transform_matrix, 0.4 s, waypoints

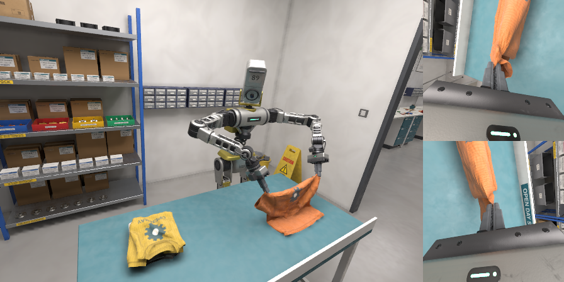R 538 -244 1003, 49 34 -80, 86 0 52, 2. L 537 173 1003, 49 -34 -81, -86 0 -52, 3. Base. Camera 1144 -948 1555, -80 49 -34, 49 87 8
right matrix: -0.174 0.856 0.486 0.538 0.939 -0.004 0.344 -0.244 0.297 0.516 -0.803 1.003; gripper: 0.002
left matrix: -0.176 -0.856 0.486 0.537 -0.940 0.000 -0.340 0.173 0.292 -0.516 -0.805 1.003; gripper: 0.003
base: 0.000 0.000 0.000

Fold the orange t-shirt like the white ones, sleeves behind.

right matrix: -0.160 0.881 0.446 0.498 0.941 -0.001 0.338 -0.244 0.298 0.474 -0.828 0.962; gripper: 0.000
left matrix: -0.160 -0.881 0.445 0.499 -0.941 0.000 -0.339 0.173 0.299 -0.473 -0.829 0.963; gripper: 0.000
